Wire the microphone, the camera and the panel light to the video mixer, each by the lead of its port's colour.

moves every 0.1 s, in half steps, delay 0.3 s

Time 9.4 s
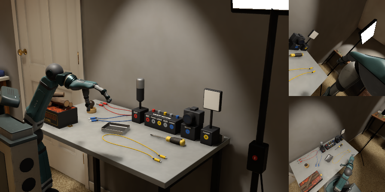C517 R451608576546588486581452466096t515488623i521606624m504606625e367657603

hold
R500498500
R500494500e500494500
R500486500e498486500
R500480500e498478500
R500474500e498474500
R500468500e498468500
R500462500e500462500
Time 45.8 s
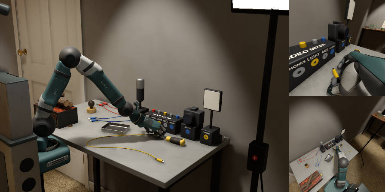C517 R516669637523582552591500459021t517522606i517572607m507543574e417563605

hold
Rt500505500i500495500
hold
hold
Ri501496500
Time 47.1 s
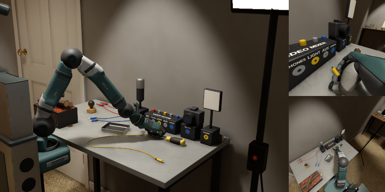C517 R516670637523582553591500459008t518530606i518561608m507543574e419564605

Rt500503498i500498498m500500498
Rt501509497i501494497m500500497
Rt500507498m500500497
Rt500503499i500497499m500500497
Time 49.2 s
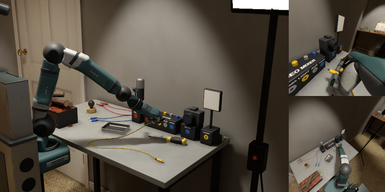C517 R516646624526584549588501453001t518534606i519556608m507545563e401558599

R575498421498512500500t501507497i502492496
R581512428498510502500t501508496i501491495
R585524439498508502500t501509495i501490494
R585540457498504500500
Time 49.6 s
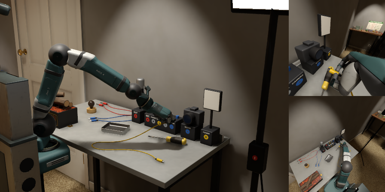C517 R529642607529585544582502443001t518534606i519556608m507545563e409560597

R584554472498502500500t501510495i502490494
R584562490498498502500
R581562505498496500500
R563546517498494500500
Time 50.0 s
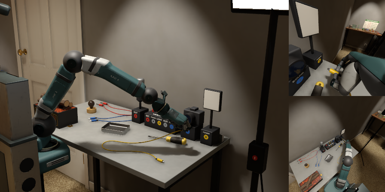C517 R547647595530586541578502438001t518535606i520555608m507545563e426567594

R541530522
R525514521500496498500t501509497i502491495
R515508515t501505498i501494496
Rt501504499i501495497
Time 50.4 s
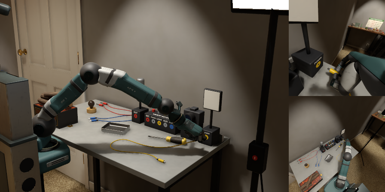C517 R563659595527587540580503440001t518535606i519555608m507545563e443580593

R501500504
hold
hold
hold
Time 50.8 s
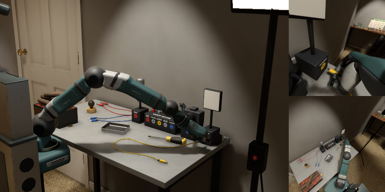C517 R567661598527587541581503441001t518534606i519556608m507545563e446583594

R503498503502502510500
R507498505504502520500
R509498506505502523500
R508498507505502522500
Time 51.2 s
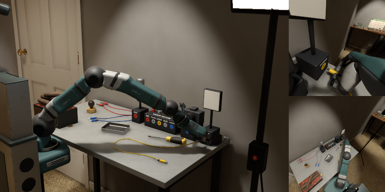C517 R567661598527587541581503441001t518534607i519555608m507545563e446583594

R506498509503502514500
R506500509501500506500
R506500509500500502500
R508498509
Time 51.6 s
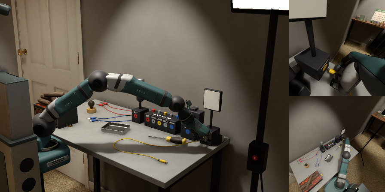C517 R568661600514589543578517440001t518534607i519555608m507545563e450588595

R508500507
R505500505500500502500
R503500505t501506497i501494496
Rt501507497i501493495
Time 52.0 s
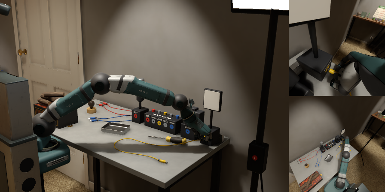C517 R569661602512589544578519440001t518534607i519556608m507545563e452591595

Rt502508497i502492495
Rt502509496i502491494
Rt502511495i502489493
R500500500502504502500i501488492
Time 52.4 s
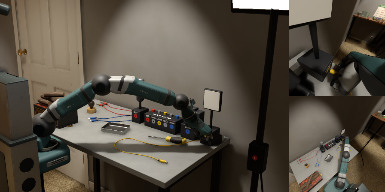C517 R570661602511589544577520440001t517535606i519556608m507545563e453592596

R498500498505508503500t503512494
R500500498505506503500
R502498502
R505500503
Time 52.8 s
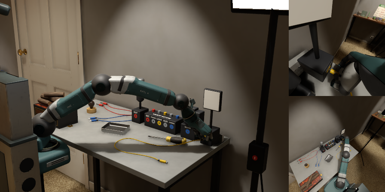C517 R570661602511589545577521439001t517535607i519556608m507545563e453592596

R505500505
R506500507500500502500
R506498507
R505500505
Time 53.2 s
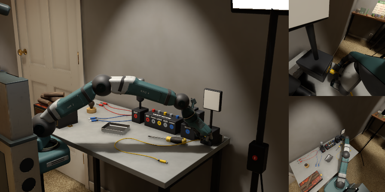C517 R570661602511588546574523437001t517535607i520556608m507545563e453593596

hold
hold
hold
hold
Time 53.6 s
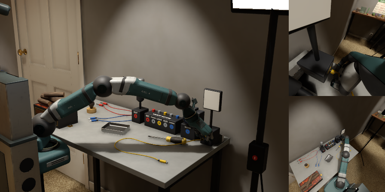C517 R571661603510588546574525437001t517535607i520556608m507545563e454594596

hold
R501498504499498504500t504515492i502485490
R501498504497496507500t505523486i504479484m500500501
R501500504499496506500t505527481i505475479
R499500506i506475479
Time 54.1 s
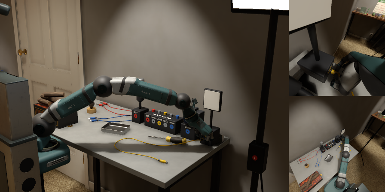C517 R571661603510588546574524437001t517535607i520556608m507545563e454594596

R501502506
R504500507t506527480m500500499
R506500507
R506500509
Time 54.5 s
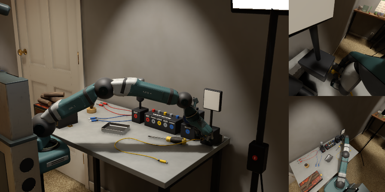C517 R570661603506589546574527439001t517535607i519556608m507545563e456596596

hold
hold
hold
R505498505
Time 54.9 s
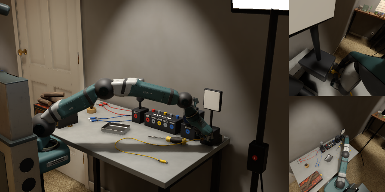C517 R571661604505589546574527439000t517535607i519556608m507545563e456597596

hold
R507498505
R509496504
R509498504
R507500505
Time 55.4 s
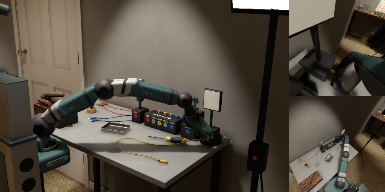C517 R571661604505589546574527438000t517535607i519556608m507545563e456597596

R506500507t505527479
hold
R506498507
R506496507
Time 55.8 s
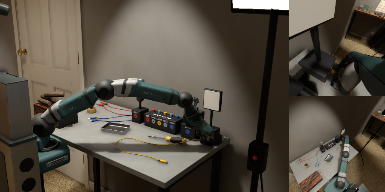C517 R571661604505589546574527439000t517535607i519556608m507545563e456597596

hold
R508498507
R505500505
hold
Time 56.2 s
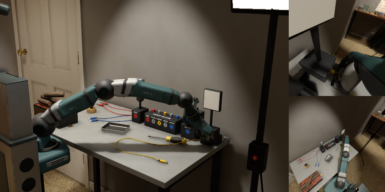C517 R571661604505589546574527439000t517535607i518556609m507545563e456597596

hold
R506500507
R508500509
hold
R508498510
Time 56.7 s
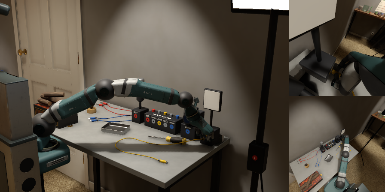C517 R571661604505589546574527439000t516536606i518556609m507545563e457597596

R510498510
R510500510
R508500509500498500500
hold
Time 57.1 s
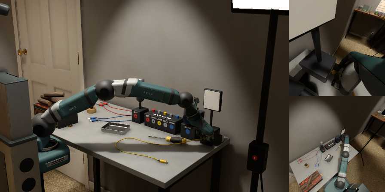C517 R572660604506589546574527439000t515536606i518556609m507545563e457598596

hold
hold
hold
hold
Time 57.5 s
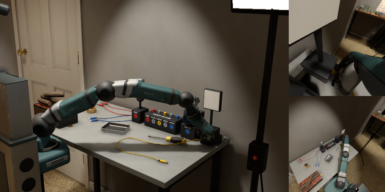C517 R572661605505589546574527439000t515536606i518556609m507545563e458599597

hold
R508500510
hold
R508498510
R511498512
hold
R511500512
R511500512
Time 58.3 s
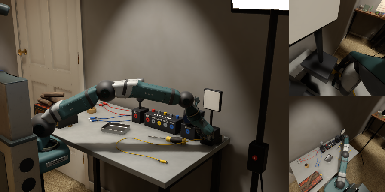C517 R572661605505589546574528439000t515536606i518556609m507545563e458599597

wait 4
R505500505
R500500500500500500500t506520487i505479484
R500500500t502507496i502492495
Rt500499500i500501500
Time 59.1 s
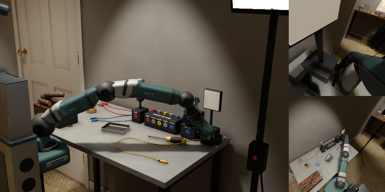C517 R572661605505589546574528439000t514537606i518556609m507545563e458600597

Rt499497500i499503500
R500502502t500494501i499505500
R500502500500500500500t501490501i499510499m500499505
R500500498t502494500i499508498m500498507
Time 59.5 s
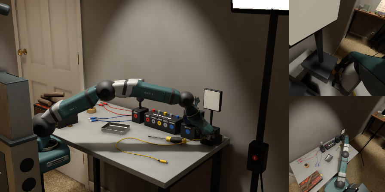C517 R572660605505589546574528439001t514536606i518558609m507545563e457599597

Rt503498500i500503499m500499508
R500496498t502501500m500500506
R501486494m499500504
R500472490500502500500t500494500i499506500m499500503
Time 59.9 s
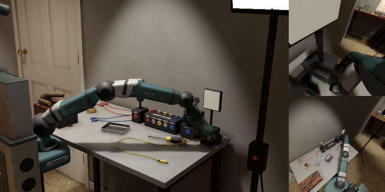C517 R572661605505589546574528439013t515527606i517567608m507543568e457599597

R491456479500504498500t500492501i499508500m500500502
R478446466501506494500t499493500
R459448450502510489500
R440460441501514485500
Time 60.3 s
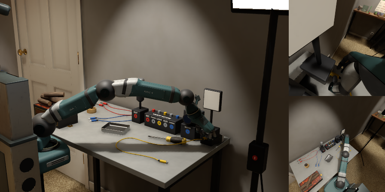C517 R572657603506589546573528438016t517525606i517569608m506543574e457598596

R425482438501514484500
R418504440501514484500
R414516441501514484500
R414518443501516484500
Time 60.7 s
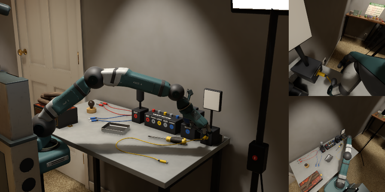C517 R563647592518587546570521432023t516520606i517574608m506543574e446583593

R414520443501516484500
R414520441501516484500
R414518441499516484500
R414518443499516486500
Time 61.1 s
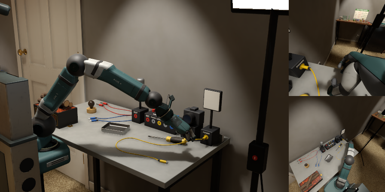C517 R545649580535583544564513425023t516520606i517574608m506543574e428569590

R416520442499518486500
R420522443499518484500
R442532459499514488500
R466542477499508494500
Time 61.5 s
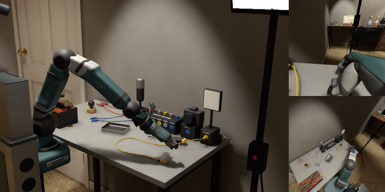C517 R527653568550578538556505417023t516520606i517574608m506543574e415562589

R490538490
R501528496
R504512499500500500500
hold
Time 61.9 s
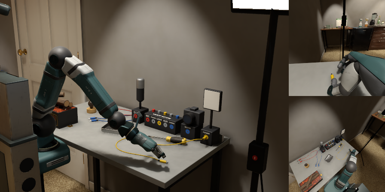C517 R517660560559574533549500413023t516520606i517574608m506543574e411561587

R500500500
hold
hold
hold
R509512504500498500500
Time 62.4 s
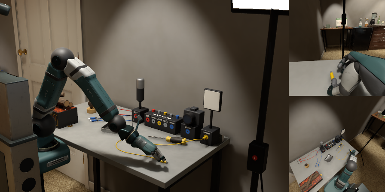C517 R518662560559574533549500413023t516520606i517574608m506543574e413562586

R518524508
R518528508500498500500
R514526507500498498500
R509520504
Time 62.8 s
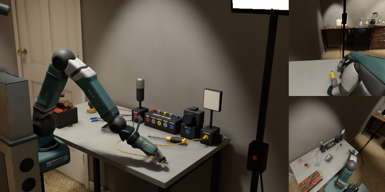C517 R519664561559574533549500413023t516520606i517574608m506543574e415562586

R505512503t500501500i500499500
R496506499t500503500i500497499m500500499
R491502496t501504500i501496500m499500500
R488500492500502500500t500502499i500498499
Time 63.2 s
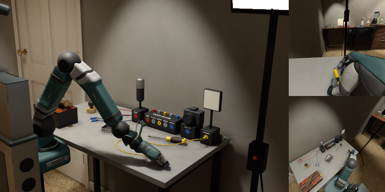C517 R522669562559573534550500414023t516520606i517574608m506543574e420565585

R488500492t500504499i500496499m500500497
Rt501507498i501493497
R500500500t501502501i501496501m500500501
R505500503t501501501i500498501
